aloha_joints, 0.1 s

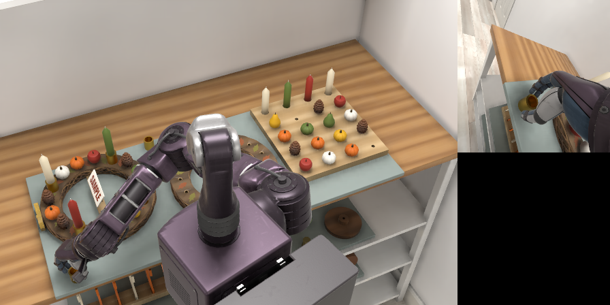R joints 78 -1 -109 102 -145 73 -87, 400 173 903, 0 0 -100, 89 45 0, 36, tips 13 15 104, 20 64 105, 5 64 105, -8 34 55, -18 33 50. Torso joints 721. Base. Camera -422 320 2074, 56 -41 -72, -60 -80 -1
[1.362, -0.025, -1.908, 1.786, -2.529, 1.266, -1.522, 0.45, 0.013, 0.015, 0.104, 0.020, 0.064, 0.105, 0.005, 0.064, 0.105, -0.008, 0.034, 0.055, -0.018, 0.033, 0.050, 0.721, 0.000, 0.000, 0.000]

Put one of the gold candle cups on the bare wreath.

[1.362, -0.023, -1.909, 1.784, -2.529, 1.263, -1.523, 0.30, 0.013, 0.020, 0.104, 0.020, 0.054, 0.105, 0.005, 0.059, 0.105, -0.009, 0.034, 0.056, -0.018, 0.032, 0.050, 0.721, 0.000, 0.000, 0.000]
